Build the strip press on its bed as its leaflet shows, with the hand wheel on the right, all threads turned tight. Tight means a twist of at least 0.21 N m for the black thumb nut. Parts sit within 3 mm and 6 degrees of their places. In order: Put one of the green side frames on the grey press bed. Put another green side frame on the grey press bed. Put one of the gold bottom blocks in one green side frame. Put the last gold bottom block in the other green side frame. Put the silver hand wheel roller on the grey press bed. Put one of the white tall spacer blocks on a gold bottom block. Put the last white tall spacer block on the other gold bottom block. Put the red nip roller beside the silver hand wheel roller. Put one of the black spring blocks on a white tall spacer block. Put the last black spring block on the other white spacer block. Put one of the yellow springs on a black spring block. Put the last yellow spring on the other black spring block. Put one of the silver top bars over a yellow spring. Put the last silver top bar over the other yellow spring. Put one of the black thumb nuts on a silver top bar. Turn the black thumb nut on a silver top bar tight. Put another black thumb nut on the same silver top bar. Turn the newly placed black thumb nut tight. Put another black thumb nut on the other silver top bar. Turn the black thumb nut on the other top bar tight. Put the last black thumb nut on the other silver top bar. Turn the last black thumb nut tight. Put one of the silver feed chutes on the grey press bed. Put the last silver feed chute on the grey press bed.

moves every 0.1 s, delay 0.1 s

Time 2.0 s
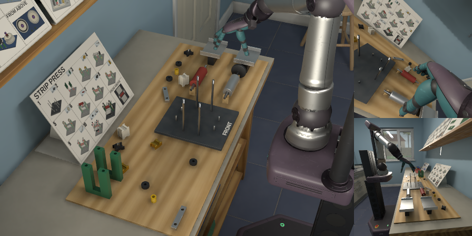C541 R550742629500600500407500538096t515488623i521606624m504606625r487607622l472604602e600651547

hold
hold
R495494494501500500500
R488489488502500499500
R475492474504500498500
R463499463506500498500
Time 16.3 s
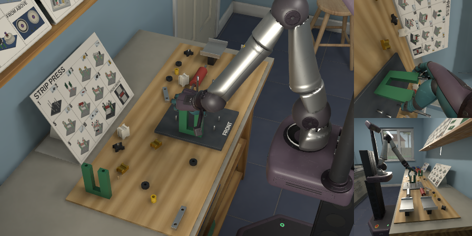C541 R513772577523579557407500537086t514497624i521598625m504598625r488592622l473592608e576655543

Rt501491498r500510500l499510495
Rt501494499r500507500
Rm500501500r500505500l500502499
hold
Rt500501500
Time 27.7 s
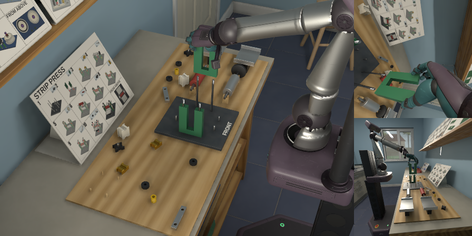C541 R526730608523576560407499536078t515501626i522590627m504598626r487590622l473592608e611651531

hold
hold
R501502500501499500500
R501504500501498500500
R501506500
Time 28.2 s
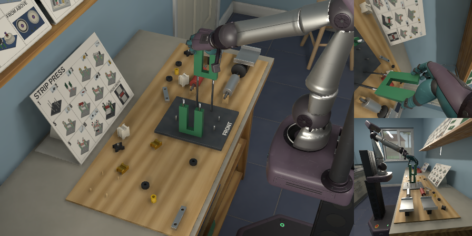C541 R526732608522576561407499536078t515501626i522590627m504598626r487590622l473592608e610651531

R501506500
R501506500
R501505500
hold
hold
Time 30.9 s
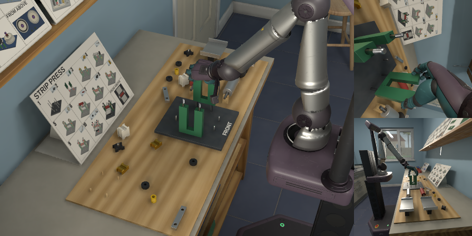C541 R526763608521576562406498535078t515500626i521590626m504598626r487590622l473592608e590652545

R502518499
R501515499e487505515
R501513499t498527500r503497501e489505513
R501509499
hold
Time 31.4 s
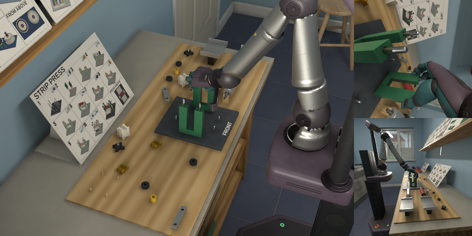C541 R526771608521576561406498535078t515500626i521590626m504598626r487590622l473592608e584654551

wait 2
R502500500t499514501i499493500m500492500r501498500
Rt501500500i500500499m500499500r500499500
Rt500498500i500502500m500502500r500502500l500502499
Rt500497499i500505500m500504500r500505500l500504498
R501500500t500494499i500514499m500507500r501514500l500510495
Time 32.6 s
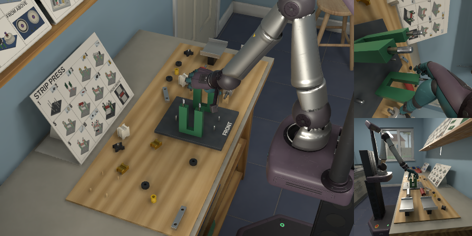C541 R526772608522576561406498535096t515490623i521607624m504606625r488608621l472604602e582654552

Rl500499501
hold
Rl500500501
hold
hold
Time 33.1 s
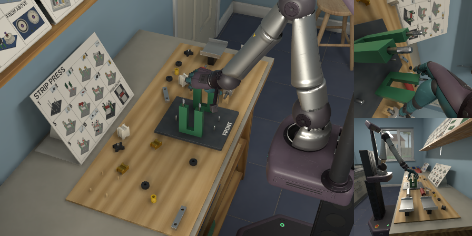C541 R526772608522576561406498535096t515488623i521604625m504606625r488607622l473603603e582654552

hold
hold
hold
hold
hold
hold
hold
hold
R501500499
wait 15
R501489500
R501477500
R501463500
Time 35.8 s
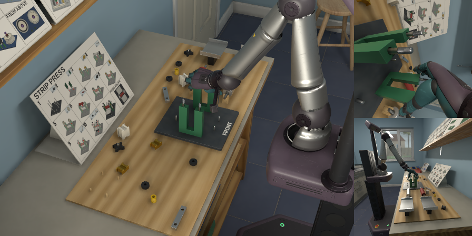C541 R526771608522576561407498535096t515488623i521604625m504606625r488607622l473603603e583654552

R501455499t500511502i500495501m500493501r500494500l500495503
R498450498t500517501i500488500m500487500r500488500l500490505
R494450494498500501500t500515501i500490500m500488500r500488500l500490505
R482463482495502502500t500511500i500493499m500489500r500488500l500489503
R469479469491503503500t500512500i500491499m500488500r500488500l500489502
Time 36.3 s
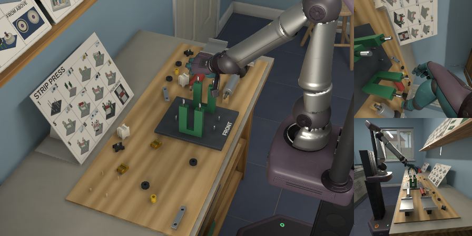C541 R525753607522576561407498536076t515503625i521593626m504595625r488596622l473594608e598650540

R459498459489504504500t500513500i500489500m500488500r500488500l500487501
R456510456488504504500t500511500i500489500m500488500r500488500l500495500
R456516455488505505500t500503500m500495500r500494500l500497500
R456517455488505505500t500502500i500495500m500495500r500495500l500498500
R456517455488505505500t500498500i500499500m500499500r500496500
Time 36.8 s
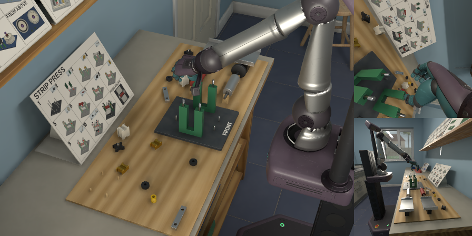C541 R509751591520585548409498541047t515517625i521579625m504579625r488579622l473580609e593651541

R456517455488504505500t500507499i500496500m500497500r500497500
R456517455488504506500t500502500m500498500
R456517455488504506500t500508499i500495500m500497500
R457517456488505507500t500498500i500499500m500499500
R457517456488505507500e462516505
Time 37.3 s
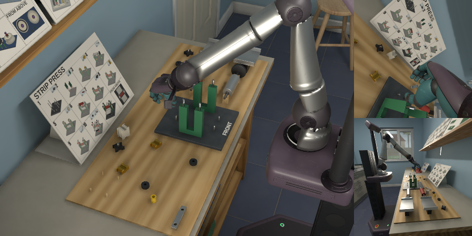C541 R489759571516594531412499547039t515521624i521574625m504575625r488576622l473578610e577655546

R457517456489505507500e462518504
R457517455489504507500
R457517456489504507500
R458520456489504507500
R461527460490505507500
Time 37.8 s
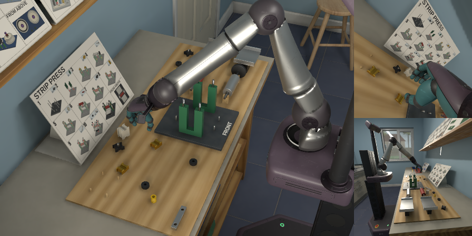C541 R470767551508599514416500554041t515519624i521574626m504575625r488576622l473578610e560663547

R465536464491504506500
R473545473493503505500
R482549481495502504500
R491543490
R497533495e482518495
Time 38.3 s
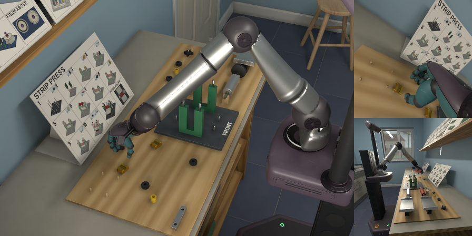C541 R455783536501600501419500558041t515519624i521574626m504575625r488576622l473578610e544674542

R500518499e490510499
hold
R502501501
hold
hold
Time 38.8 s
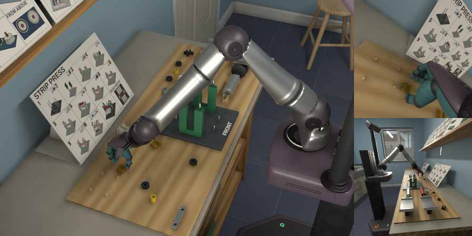C541 R454792534500600500419500559041t515519624i521574626m504575625r488576622l473578610e539679540

hold
hold
R501507501499500500500
R501514502
R501520502
R501518501
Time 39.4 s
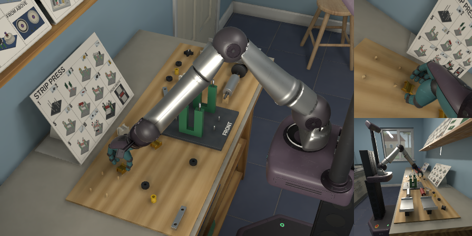C541 R454795535500600500419500559041t515519624i521574626m504575625r488576622l473578610e538680540

R501513500
hold
R501501501
Rt500505500i500495500m500494500r500494500l500496500
Rt500511500m500489500r500489500l500490500
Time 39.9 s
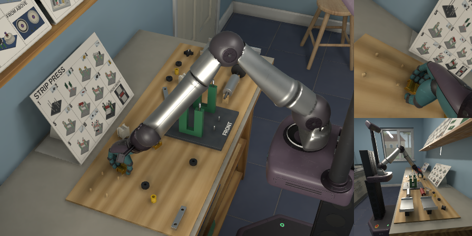C541 R454799535500600500419500559039t515520624i521574625m504574625r488574622l473577610e536683539

Rt500510500i500495500m500495500r500495500l500490500
R502500500t500504500i500494500m500495500r500495500l500496500
Rt500497500i500494500m500499500r500497500l500498500
Rt499500500i500499500m500499500r500495500l500497500
Rt501513497i500496499m500497499
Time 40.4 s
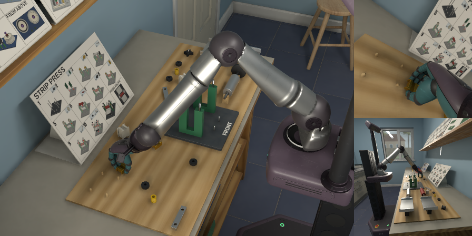C541 R454799535500600500419500559026t515526624i521567626m504567626r488565622l472568610e536682539

Rt502524493i500490497m500494498
Rt502525491i500487496m500493497
Rt501519493i500488496
Rt501518494m501491497r500498500l500498500
Rt501516496
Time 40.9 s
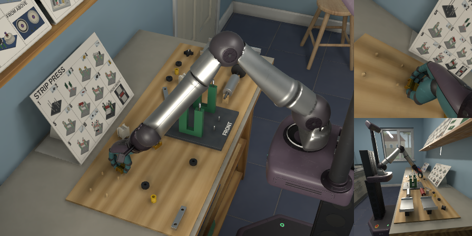C541 R454799535500600500419500559022t515530624i521567625m504567625r488563622l472565610e536683539

Rt501515496m500492498
Ri499490498m500493498
R501498500t501514496i499492498
R501489501t501513496
R502477502t500512497m500494498
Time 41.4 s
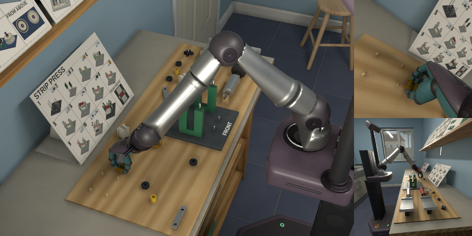C541 R454799535500600500419500558022t515530624i521567625m504566625r488561622l472563610e536682539

R506460505500503500500t500511497i500493498
R512449509500507500500t500511497m500495498
R521446515500513500500t500511497
R531449522500519500500i500494499e534470506
R540458529500525499500t500510497
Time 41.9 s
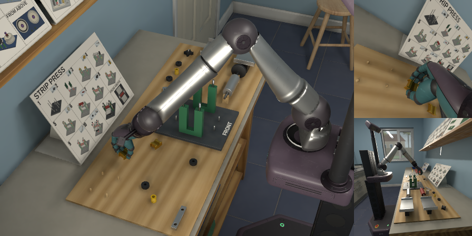C541 R458782538500600500425500566022t515529624i521566625m504566625r488561622l472563610e544674541

R546466533500528499500
R549473536500531499500
R550475537501532499500
R550476537501532499500
R550476537500532499500
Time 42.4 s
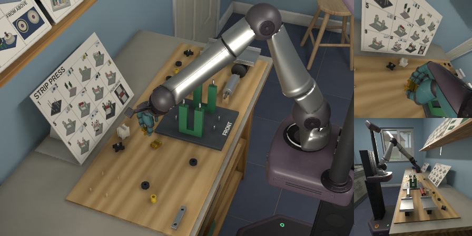C541 R480767554500600500464500593023t515529624i521566625m504566625r488561622l472563610e562661541

R550477537500532499500
R550477538500532499500
R550476538500532499500
R550477537500532499500
R547480535500530499500
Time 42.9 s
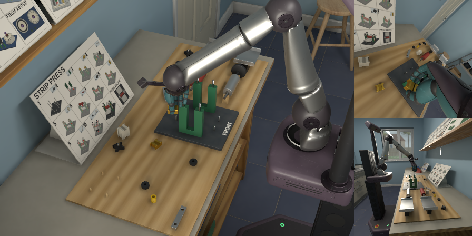C541 R499758568501600499505501600023t515529624i521566625m504566625r488561622l472563610e572656541

R542487531500527499500
R530503522500519499500
R517519513e492504507
R507527505
R502526502
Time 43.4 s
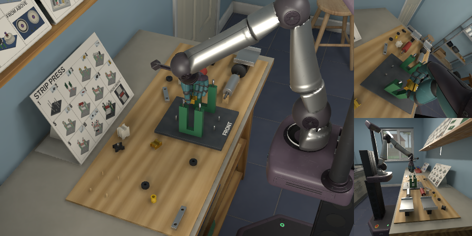C541 R512759578501600499535501594023t515529624i521566625m504566625r488561622l472563610e576655543

R501517500
hold
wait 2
R502499501
R503500501501499499500
hold
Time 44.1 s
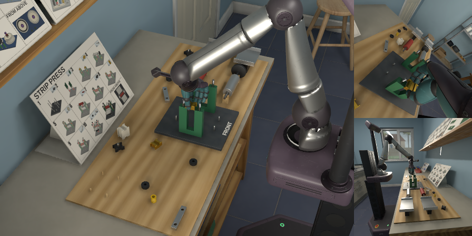C541 R512764578501600499535500594023t515529624i521566625m504566625r488561622l472563610e573656544

hold
hold
R501501500
R501503500499499500500
R501505500
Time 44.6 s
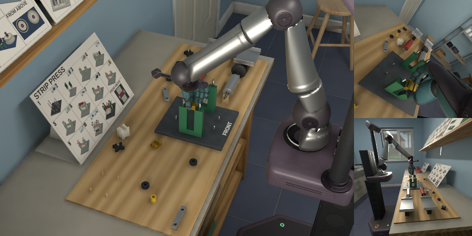C541 R513765578503600500534499594023t515529624i521566625m504566625r488561622l472563610e572657544

R501506500
hold
hold
hold
R501499501
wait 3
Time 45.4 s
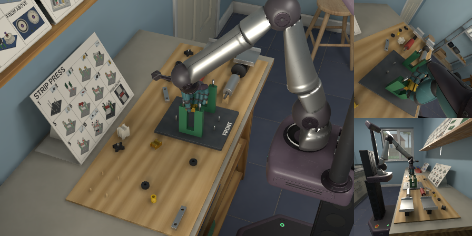C541 R513766578503600499533500594023t515529624i521566625m504566625r488561622l472563610e571657544

R501507500501500502500
R502513500502500504500
R503517499503500507500
R503514499504500511500t500511497m501496499r500498499
R504512500507500518500
R505511500508500522500
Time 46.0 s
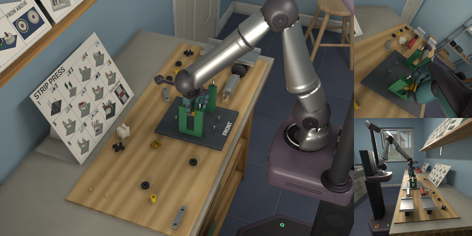C541 R513771578496600502533499594023t515529624i521566625m504566625r488561622l472563610e570657544

R505510499507500520500
R504507499504500514500
R503504499503500509500
R503503500503500507500
R502503500503500507500
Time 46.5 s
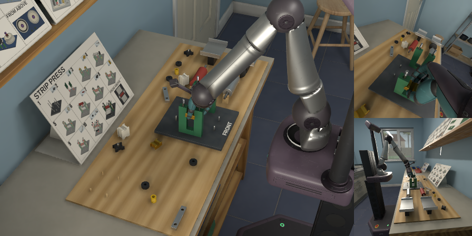C541 R513775578470595512533499594023t515529624i521567625m505566625r487561621l472563610e573656540

R503505499502500507500
R504507499502500506500e493502478
R503506499502500507500e492504459
R505508498501500506500e488508442
R507510499501501504500e485515431
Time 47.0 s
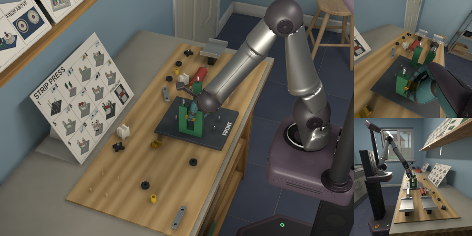C541 R513778578462592514533499594023t515529624i521567626m505566625r487561621l472563610e571657534

R506507500502501505500e486524419
R501497501504500508500e493530416
R500493500504500509500e498530427
R500494501503500509500e498529443
R500499501502500508500e496529454
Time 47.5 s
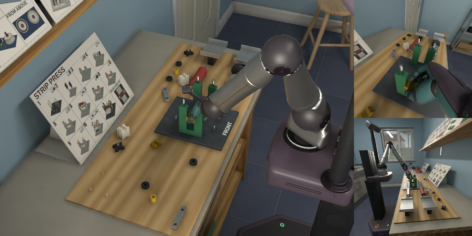C541 R514779578454587517534499594023t515529624i521566626m505566625r487561621l472563610e566666502

R501502501502500507500
R502503500503500506500
R502503500503500507500t499510498r500499500
R502507499504500511500
R502510499505500514500
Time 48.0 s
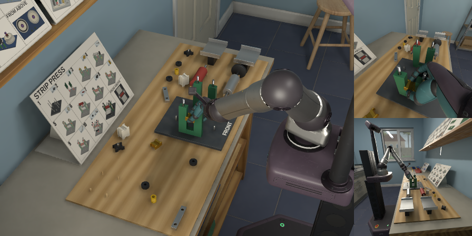C541 R514779578445581520534499594023t515529624i521566626m505566625r487561621l472563610e564679484

R502513500505499514500
R502515501504499510500t500509498i500495499
R502518501m500497499
R501520501t500508498i500496499e492526493
R500518501499500499500
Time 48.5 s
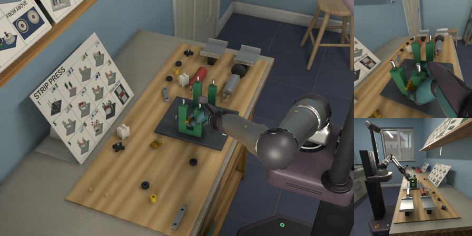C541 R514784578433570525533499594023t514528624i521566626m505566625r487561622l472563610e562708464

R500514501498500497500t500507498
R500509500
Rt501508498
R501501500t501509498
Rt500510497i500495498
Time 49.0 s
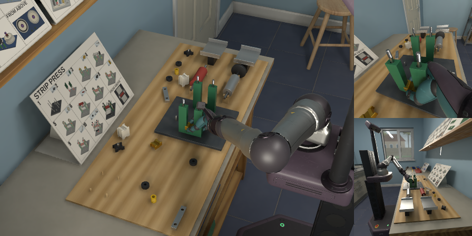C541 R514790578434572524533499594023t515528624i521566625m505566625r487561622l472563610e559710466

Rt500511497i500494498m499496499
Rt500508498i500496499m500497499
Rt500502500i500499500m500499500r500499500
Rt500499500i500501500m501501500r500501500l500501500
Rt500497500i500503500m500503500r500503500l500504500
Rt500495500i500505500m500505500r500505500l500506500
Rt500493500i500505500m500506500r500510500l501510500
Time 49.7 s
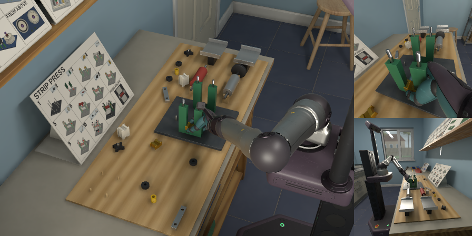C541 R514790578434572524533499594029t515526624i521570625m505569625r487564622l472567610e559710466

Rt500495500i500503500m500503500r500509500l500509500
Rt500498500
Rl500502499
hold
hold
R501489501
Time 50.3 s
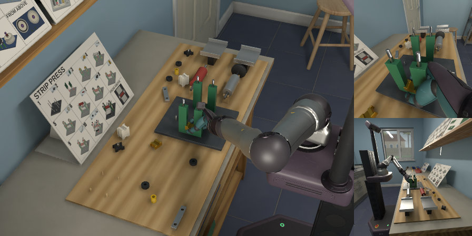C541 R514790578434572524533499594037t515521624i521573625m505572626r487573622l473575609e559710466

R501477501t500498500i500502500m499502500r500502500l500502500
R500460501
R501450501t500498500r500502500
R500440500500499499500m500501500
R498437499500497498500e551431528
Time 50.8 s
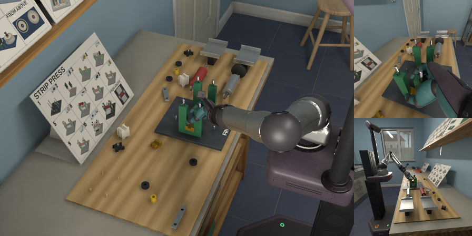C541 R513774578435572523533499594040t515519624i521575625m504574626r487575622l473577609e568690472

R492438497498491494500e555429541
R485445496497484490500e554431556
R479458495497478486500e545437569
R475472495498474484500
R473484494499473483500
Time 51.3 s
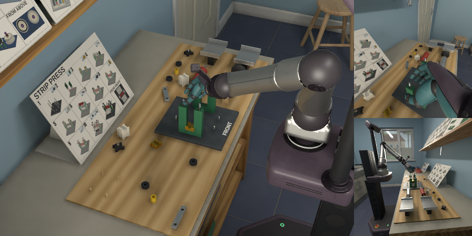C541 R508754575442581509514500599041t515519624i521575625m504575626r487575622l473577609e586665490

R473492493500473483500
R473497492502473484500
R473500491503473484500
R473503490505473484500
R473506490506473484500
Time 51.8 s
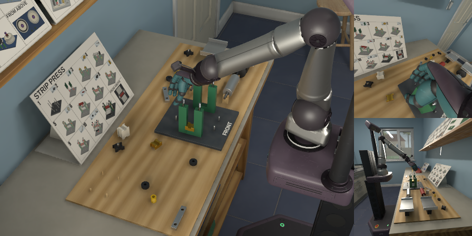C541 R497752571465593491474500596041t515519624i521575625m504575626r487575622l473577609e590653517

R473512489507473485500
R473518489508473485500
R474528489509473486500
R475537489509474487500
R480550491508479490500
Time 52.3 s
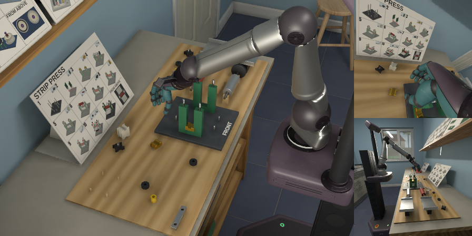C541 R486760567491599493438500578041t515519624i521575625m504575626r487575622l473577609e578655523

R486558494506485493500
R494562497504491497500
R499559499502496499500
R502548500
R502534501
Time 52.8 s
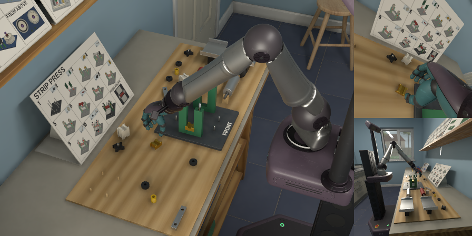C541 R481785564500600500425500566041t515519624i521575625m504575626r487575622l473577609e557666519

R501519501
hold
hold
hold
hold
R502507500
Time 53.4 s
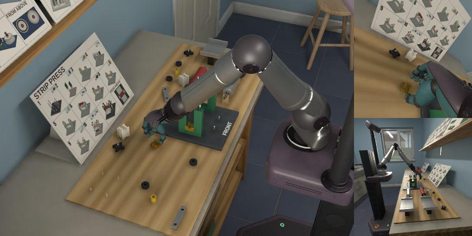C541 R481792565500600500425500566041t515519624i521575625m504575626r487575622l473577609e550672516

R502515500
R502520500
R501519501
R501512501
hold
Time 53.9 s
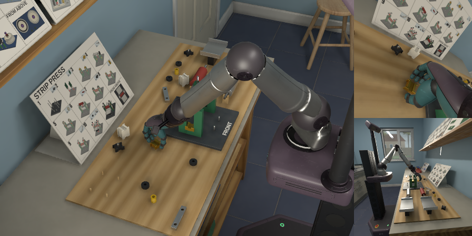C541 R482798564500600500425500566041t515519624i521575625m504575626r487575622l473577609e546676514

hold
Rt500506500i500494500m500494500r500493500l500494500
Rt500510500i500489500r500489500
Rt500505500i500495500m500494500r500494500l500494500
Rt500504500i500495500m500494500r500495500l500495500
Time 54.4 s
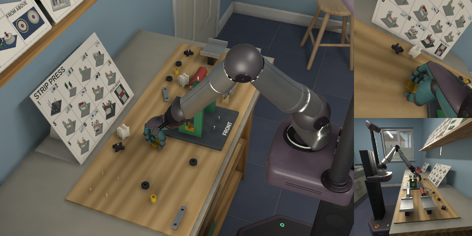C541 R482799565500600500425500566028t515526624i521567626m504570626r487567622l472572609e545677514

Rt501503499m500498499r500496500l500493500
Rt502515496i499491498m500497498r500495500
Rt503525491i499486495m500495497
Rt502524492m500494498
Rt502522493i499485495m501493498r500499500l500498500
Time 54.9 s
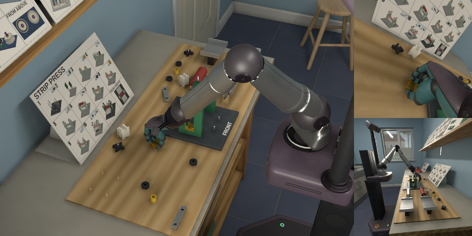C541 R482799565500600500425500566022t515530623i521566625m504567625r487562622l472564609e545677514

Rt502520493
Rt502519494i500486496
Rt501517495i500487497m500494499
R501498500t501515496i500489497m500495499
R501489500t501513496
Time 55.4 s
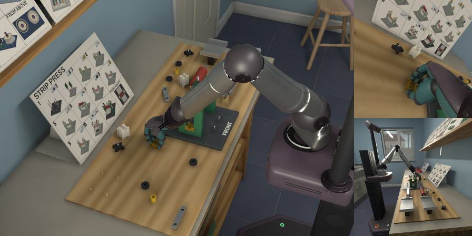C541 R482799565500600500425500566022t515529624i521566626m504567625r487561622l472563609e545677514

R501476500t501512497i499491498m500496499
R501458501t501510498i499492498
R502444501t501509498m500497499
R504436504500502500500t501509498i500493498
R509434508500506500500t501508498i500494498m500498499
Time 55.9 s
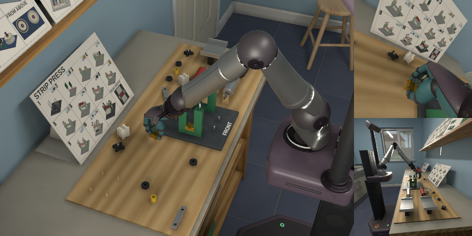C541 R482785565500600500425500566023t515528624i521566626m504567625r487561622l472563609e553669517

R516437517500512500500t501507498
R524443525500519500500
R532453533500525499500t501508498e534485503
R537464538501529499500t501511497i500493498m500497499e526490502
R540473542501531499500t501512497e517494501
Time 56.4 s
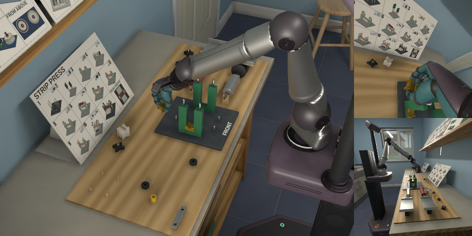C541 R490760574500600500443500582023t515528624i521565625m504567625r487561622l472563609e572657521

R541480544501532499500t501513497i500492498
R542483544501533499500t501513497i499491498m500496499r500499500l500499500
R542485544501533499500
R542485543501533499500
R542486544500533499500t501511497
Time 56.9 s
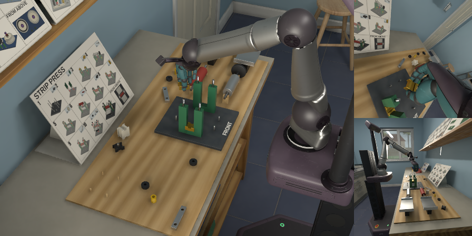C541 R509751594501600501492499600023t515529624i521566626m504566625r487560622l472562609e577656521

R541487543500533499500t501510498i500492498
R539491541500531499500t501509498i500493498m500497499
R532503534501525500500t501508498
R525516525501519500500i500494498
R515528515501511500500t501508498m500498499
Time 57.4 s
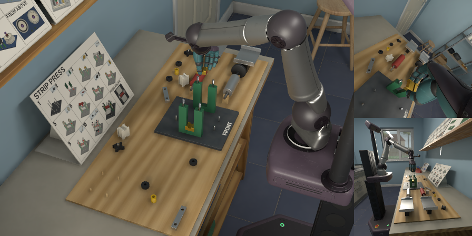C541 R523749609502600500531499595023t515528624i521565625m504566625r487560622l472562609e571658523

R508534507500506499500t501508498i500495499
R503533502i499494499
R502528501t501510498
R502517501m500497499
Rt501509498i500493498
